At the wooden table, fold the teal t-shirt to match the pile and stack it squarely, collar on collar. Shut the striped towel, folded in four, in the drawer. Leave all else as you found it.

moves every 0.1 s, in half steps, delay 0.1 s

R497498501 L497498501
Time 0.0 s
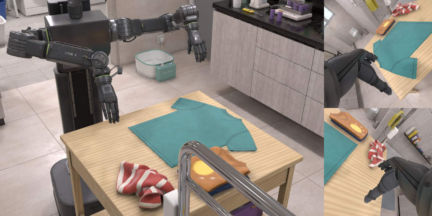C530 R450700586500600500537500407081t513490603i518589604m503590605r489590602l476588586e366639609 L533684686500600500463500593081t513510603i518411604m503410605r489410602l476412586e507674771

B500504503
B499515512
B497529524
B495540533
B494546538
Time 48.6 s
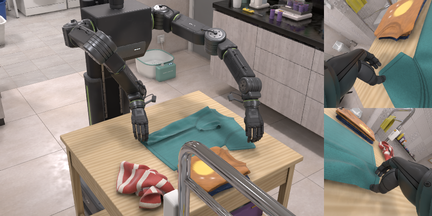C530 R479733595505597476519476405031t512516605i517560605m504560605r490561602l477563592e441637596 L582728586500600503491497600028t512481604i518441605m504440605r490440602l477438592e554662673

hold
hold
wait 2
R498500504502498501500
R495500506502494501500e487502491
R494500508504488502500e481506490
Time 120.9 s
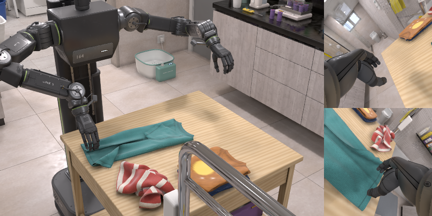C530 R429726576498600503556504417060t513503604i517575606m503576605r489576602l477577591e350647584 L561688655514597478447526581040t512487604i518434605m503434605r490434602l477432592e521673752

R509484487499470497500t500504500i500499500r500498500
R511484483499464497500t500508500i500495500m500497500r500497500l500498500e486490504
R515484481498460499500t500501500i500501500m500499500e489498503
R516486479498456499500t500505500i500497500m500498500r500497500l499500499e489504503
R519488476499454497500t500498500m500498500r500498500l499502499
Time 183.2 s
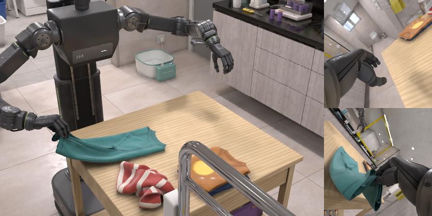C530 R409705559563576484578439517000t513535605i521543606m504544606r490538602l477540591e316686616 L561688655514597478447526581040t512487604i518434605m503434605r490434602l477432592e521672752

R478442491485500528500
R478450491487498525500
R477456492491498522500
R480464492492500520500
R480470494493500517500
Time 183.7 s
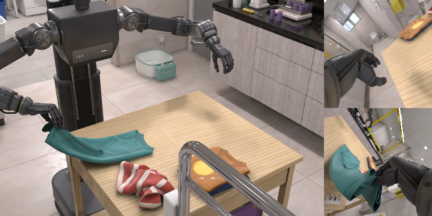C530 R405695557548585477587456523000t513535605i521543606m504544606r490538602l477540591e311669611 L561688655514597478447526581040t512487604i518434605m503434605r490434602l477432592e521672752

R487480495494500511500
hold
hold
hold
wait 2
R505496507498500504500
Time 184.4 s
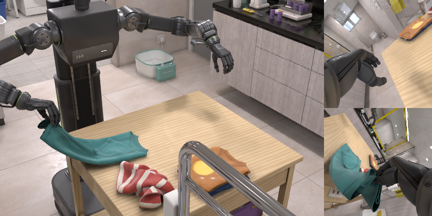C530 R403692556543587475590462524000t513535605i521543606m504544606r490538602l477540591e310663610 L561688655514597478447526581040t512487604i518434605m503434605r490434602l477432592e521672752

R511494510497500505500
R518490514495500509500
R524488515494500511500
R529486518493500514500
R533486519492500516500
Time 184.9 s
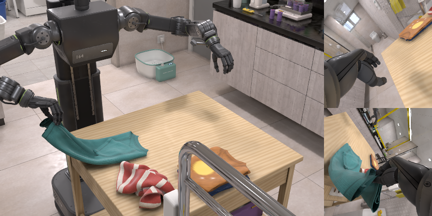C530 R405691557540588474591466524000t513535605i521543606m504544606r490538602l477540591e311663609 L561688655514597478447526581040t512487604i518434605m503434605r490434602l477432592e521672752

R538488522492500516500
R542488524491500518500
R543490525490500519500
R547490527489500521500
R550492529488500523500
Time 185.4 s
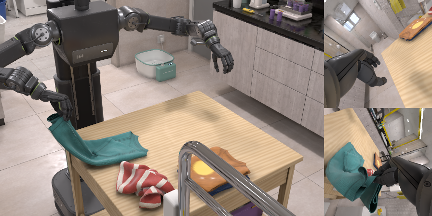C530 R412689561529590468594479526000t513535605i521543606m504544606r490538602l477540591e316666605 L561688655515597478447526581040t512487604i518434605m503434605r490434602l477432592e521672752

R555496529487500525500
R558500531487500525500
R561502530486502527500
R564504533486502527500e585514454
R564508533485500528500e588502453
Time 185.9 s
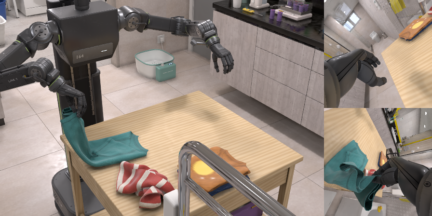C530 R423689567513591461596498527000t513535605i521543606m504544606r490538602l477540591e329673597 L561688655515597478447526581040t512487604i518434605m503434605r490434602l477432592e521672752

R567510535483500527500e589490454
R567514535483500527500e595484457
R569518536485500528500e597470458
R571524537484498530500e597450458
R571530537484498530500e599436462
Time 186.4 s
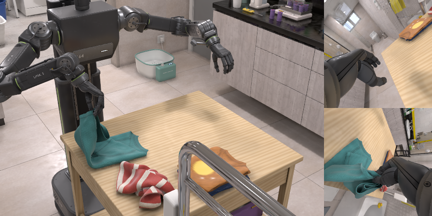C530 R436691573495587452595520526000t513535605i521543606m504544606r490538602l477540591e347672588 L561688655515597478447526581040t512487604i518434605m503434605r490434602l477432592e521672752

R567536535484500530500e603428468
R565540532485500528500e607428477
R563542531485500528500e605436485
R559544529486500527500e611440495
R556546527487500525500e611452504
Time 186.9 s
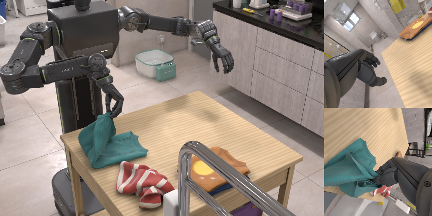C530 R450699579478579443588541523000t513535605i521543606m504544606r490538602l477540591e368659582 L561688655514597478447526581040t512487604i518434605m503434605r490434602l477432592e521673752

R552546525488500523500e607460511
R548548525488500523500e602476517
R542548522489498521500e595478521 Le501498498
R539548520490498519500e593480526
R535546519491498518500e585482527
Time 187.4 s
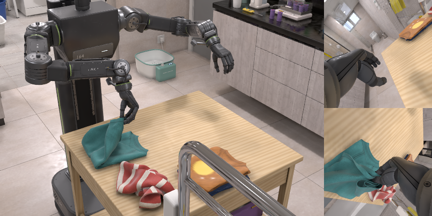C530 R460708584465569437579558519000t513535605i521543606m504544606r490538602l477540591e389651584 L561688655514597478447526581040t512487604i518434605m503434605r490434602l477432592e521673752

R532544517491500518500e579486530
R528542515490500515500e573484534
R525540513491500513500e568488534
R519538510493500512500e562494533
R516534508494500511500e552498530 Le502494501
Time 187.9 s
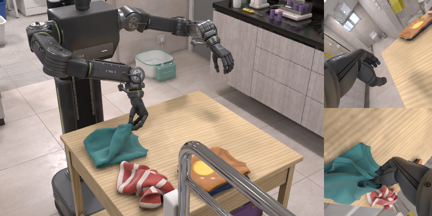C530 R467717587457560432571568515000t513535605i521543606m504544606r490538602l477540591e404648590 L561688655514597478447526581040t512487604i518434605m503434605r490434602l477432592e521673752

R514530507495500509500e542500527
R511526506496498507500e535504523
R507516504e526504516
Re515502510
hold
